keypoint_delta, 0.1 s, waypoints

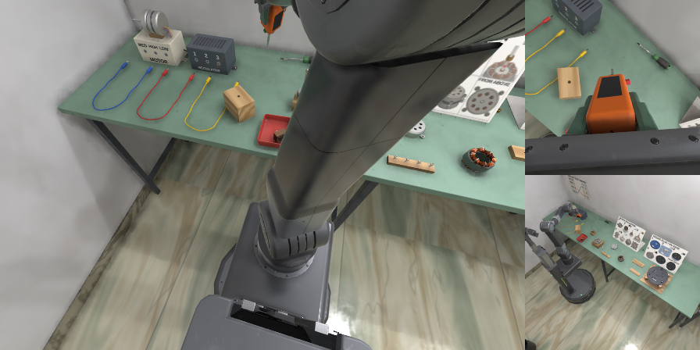R 26 260 613, -4 82 57, 83 -29 48, 43. Base. Camera 1432, 0 86 52, 100 0 0

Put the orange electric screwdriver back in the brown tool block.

R472492514508508478490521471 B500500500
